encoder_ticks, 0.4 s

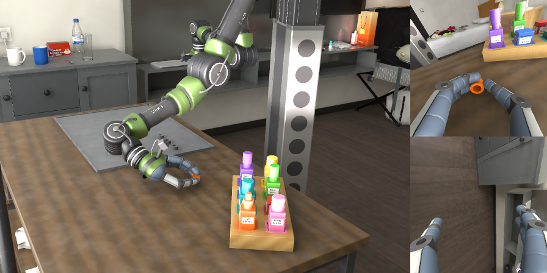R joints 66 -17 125 0 -109 0, 225 -540 79, 26 -58 -77, 31 -71 63, 126, tips 0 -75 146, 12 74 147, -12 74 147. L joints 29 25 46 -58 -98 -154, 314 528 28, -94 -4 -34, 6 96 -29, 11, tips 0 16 145, 12 -5 145, -12 -20 147. Torso joints 635. Base. Camera 430 1627 574, -12 -92 -36, -99 12 2
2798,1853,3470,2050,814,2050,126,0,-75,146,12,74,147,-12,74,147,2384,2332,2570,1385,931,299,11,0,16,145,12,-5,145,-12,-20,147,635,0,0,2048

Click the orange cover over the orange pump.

2797,1853,3470,2050,813,2050,126,0,-75,146,12,74,147,-12,74,147,2384,2339,2550,1386,939,311,0,0,13,145,12,-5,146,-12,-16,145,635,0,0,2048
